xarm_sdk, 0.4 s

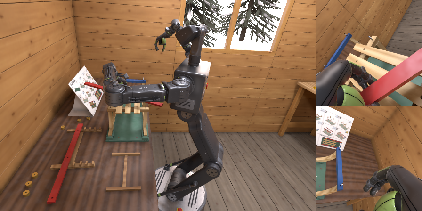R 360 -403 479, 0 0 -100, 98 -18 0, 34, tips 15 22 125, 24 71 126, 6 72 126, -10 40 66, -22 39 60. L 460 62 263, 4 -1 -100, 9 100 0, 28, tips 16 -26 125, 24 -68 125, 6 -69 125, -10 -42 56, -22 -42 51. Base. Camera -120 1097 831, 26 -84 -48, -94 -33 7
right.set_servo_cartesian([359.5, -403.2, 478.9, -180.0, 0.0, 79.8])
right.set_gripper_position(302)
right.move_thumb(15.2, 22.2, 124.7)
right.move_index(24.1, 71.1, 125.9)
right.move_middle(6.0, 71.6, 125.5)
right.move_ring(-9.9, 40.0, 65.9)
right.move_little(-21.5, 38.8, 59.8)
left.set_servo_cartesian([459.5, 61.7, 262.9, -179.9, 2.5, 174.9])
left.set_gripper_position(244)
left.move_thumb(15.6, -25.9, 124.5)
left.move_index(24.2, -68.4, 125.4)
left.move_middle(6.1, -68.6, 125.4)
left.move_ring(-10.5, -42.4, 56.0)
left.move_little(-22.0, -42.1, 51.2)
base.move(0.0, 0.0, 0.0)

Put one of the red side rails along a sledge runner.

right.set_servo_cartesian([359.8, -404.3, 478.4, -180.0, 0.0, 79.8])
right.set_gripper_position(306)
right.move_thumb(15.2, 22.0, 124.7)
right.move_index(24.1, 71.5, 125.9)
right.move_middle(5.9, 71.3, 125.6)
right.move_ring(-9.9, 39.9, 65.9)
right.move_little(-21.1, 38.7, 59.3)
left.set_servo_cartesian([428.6, -16.1, 263.8, -179.5, 3.0, 152.9])
left.set_gripper_position(111)
left.move_thumb(17.0, -38.7, 121.5)
left.move_index(22.7, -61.5, 123.5)
left.move_middle(6.5, -63.1, 123.2)
left.move_ring(-10.7, -42.7, 55.7)
left.move_little(-21.2, -41.3, 52.0)
base.move(0.0, -0.1, 0.0)
